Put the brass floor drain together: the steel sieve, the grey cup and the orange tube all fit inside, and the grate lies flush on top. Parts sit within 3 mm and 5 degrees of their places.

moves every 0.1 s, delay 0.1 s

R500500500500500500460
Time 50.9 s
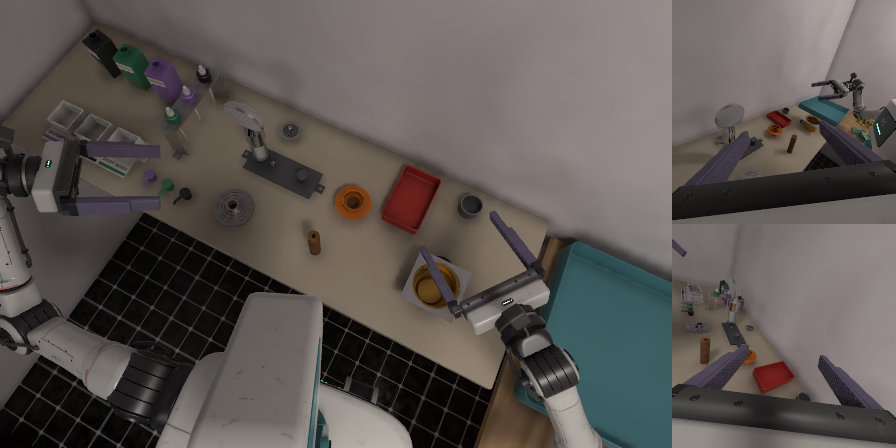C570 R558679312469531590589476539128e611710208 L425665334594530515526465410128e360701274

R501502505498500499460
R502504512496499499460
R504508522493498498500
R506513532489497496460
R508517539486497495460
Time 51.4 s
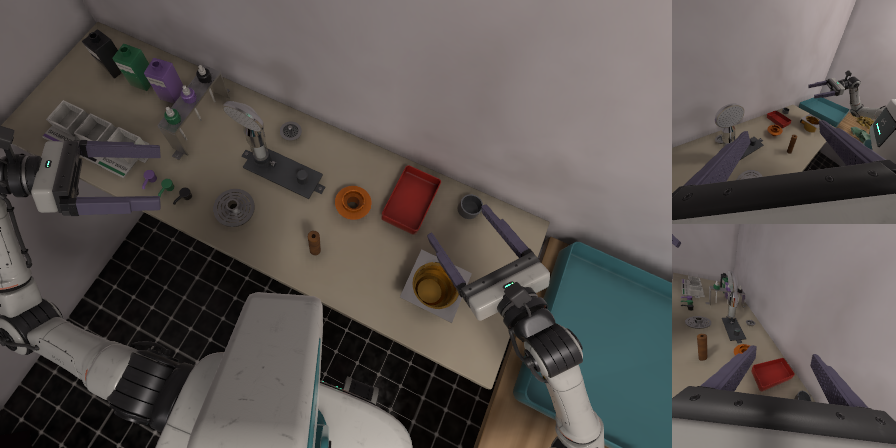C570 R560681320468539586588478543090e612708214 L425665334594530515526465410128e360701274

R510520543484497494460
R513523543483497493460
R515526541483497493470
R518530535484498494500
R522535529484500494500
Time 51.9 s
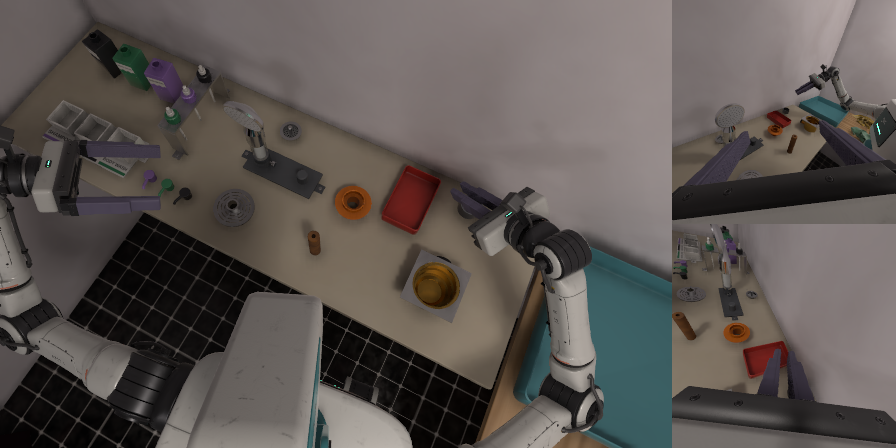C570 R568695343469569565582484555013e606697244 L425665334594530515526465410128e360701274

R527541520484502494500
R531544511484504495500
R532545505484504496500
R531544503484504496500
R525539503486504496500
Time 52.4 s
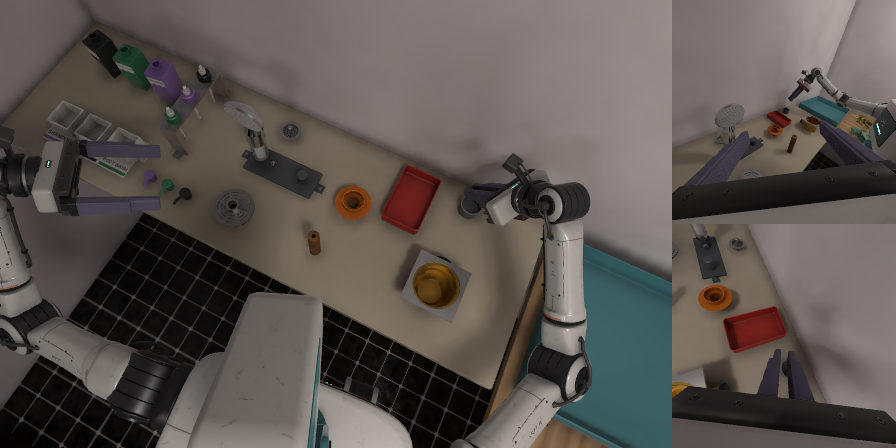C570 R582716349477587544583494555013e601693252 L425665334594530515526465410128e360701274

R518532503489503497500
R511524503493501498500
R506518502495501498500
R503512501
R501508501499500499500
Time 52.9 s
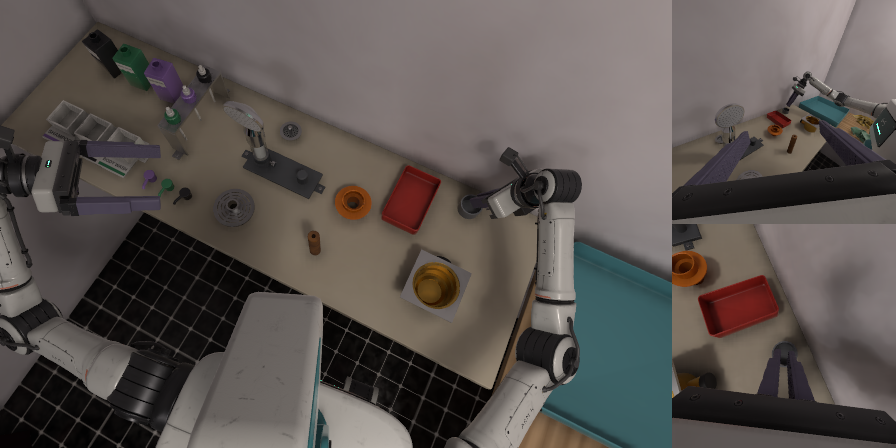C570 R589731350481594530585500553013e596691259 L425665334594530515526465410128e360701274

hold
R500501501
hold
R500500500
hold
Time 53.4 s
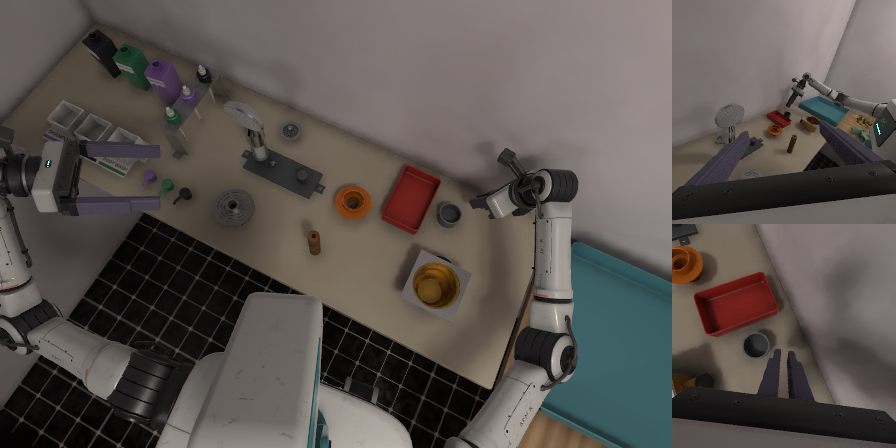C570 R589732351482594529585500553013e596691259 L425665334594530515526465410128e360701274

hold
hold
R490500497
R480501493e500511497
R475501491
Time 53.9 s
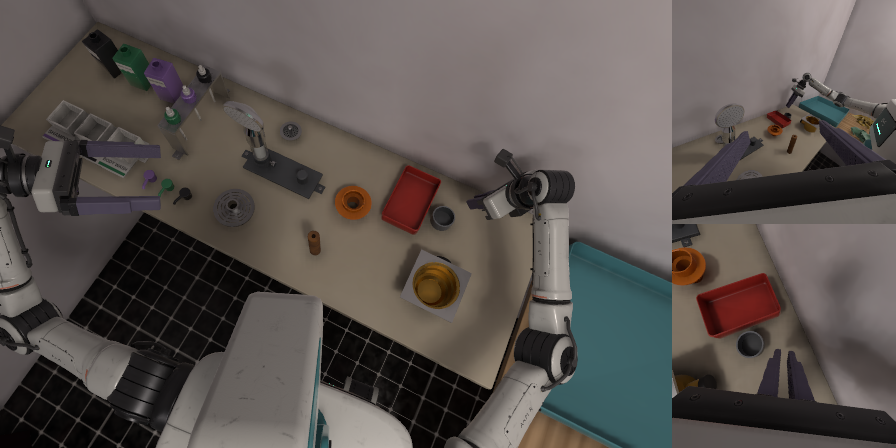C570 R587732350482594529585500553013e596692259 L425665334594530515526465410128e360701274

R473502491
R476507492
R481513494
R490519497
R496522499
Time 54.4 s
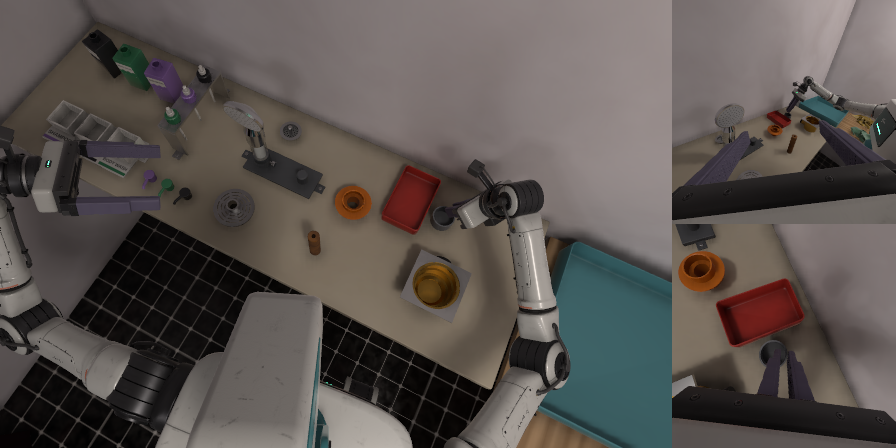C570 R575736346482594530585499553013e596698256 L425665334594530515526465410128e360701274

R500517500
R499518499498500501514
R499520499
R499521499
hold
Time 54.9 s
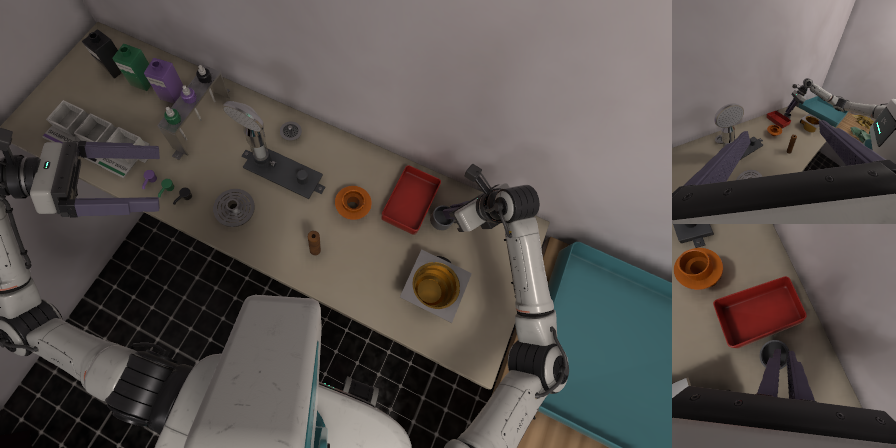C570 R575738346482593531585498552013e596700255 L424665333594530515526466410128e360701273

hold
hold
R500502499500500500500
hold
hold
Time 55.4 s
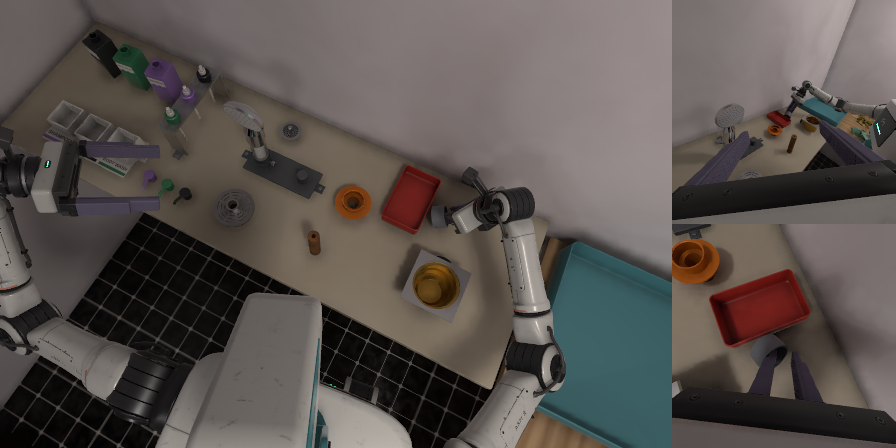C570 R574743346481594529585500553027e596702255 L425665334594530515526465410128e360701274

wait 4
R501500499
R501498499
R502496499
R502493499
R502492498
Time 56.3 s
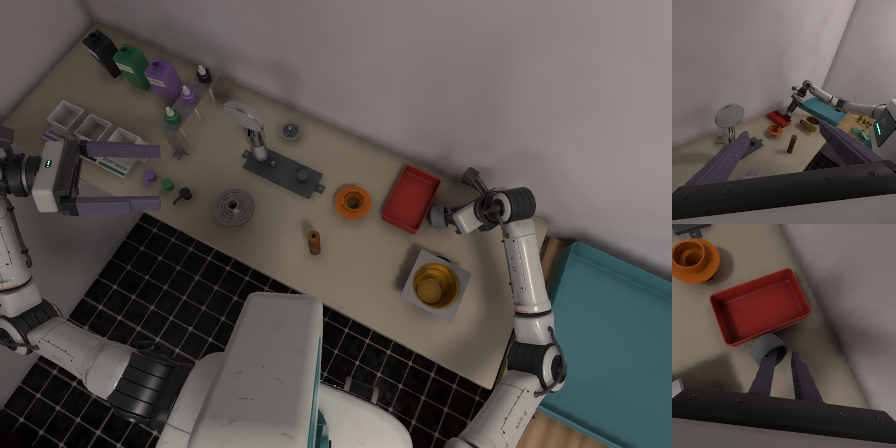C570 R575742346482594529585500553027e596701255 L425665334594530515526465410128e360701274

R502492497
R502491497
R503489497
R505487496
R507485495
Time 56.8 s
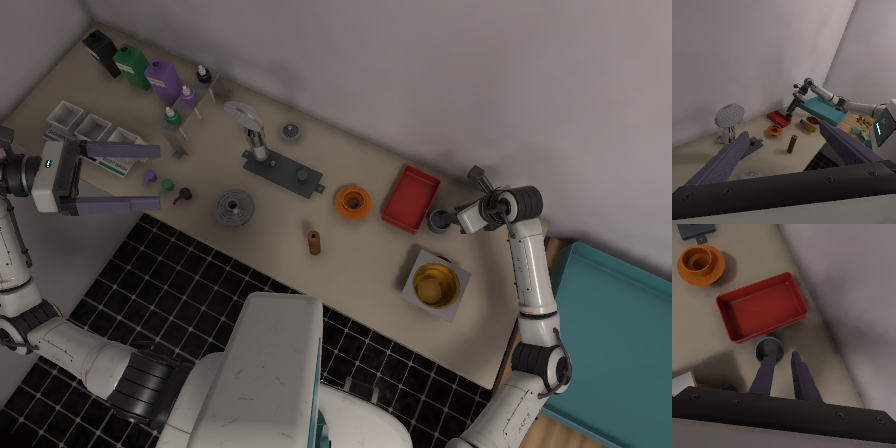C570 R576736344482594529585500553027e598699254 L425665334594530515526465410128e360701274

R509484495
R511483495500500500486
R511485495
R509488496
R506492498
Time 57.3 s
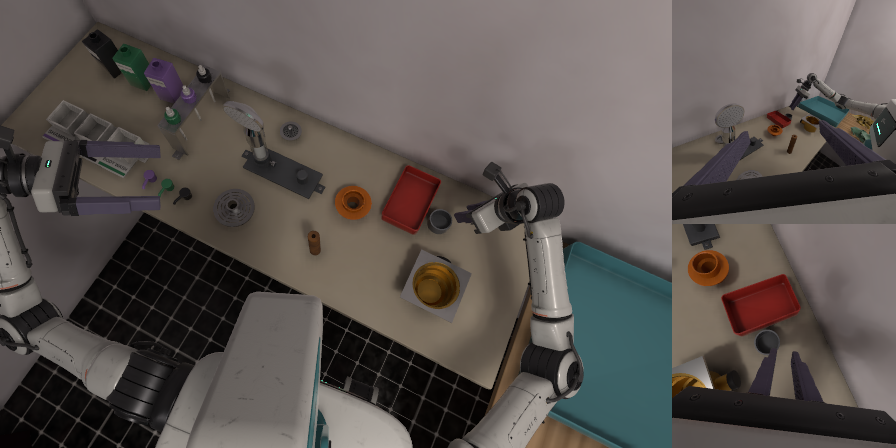C570 R581728341482594529585500552017e600695253 L425665334594530515526465410128e360701274

R504496499
R502499499
hold
R500500500
hold
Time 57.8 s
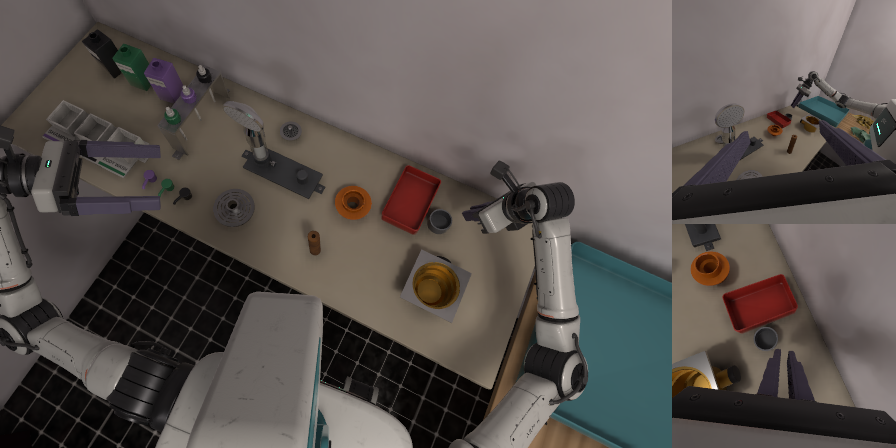C570 R583726340482594529585500552013e601694253 L425665334594530515526465410128e360701274

R499500500
R494499499498499499500
R487499499496499497500
R479500500494499496500
R474502501492499495500
R477506501493499495500
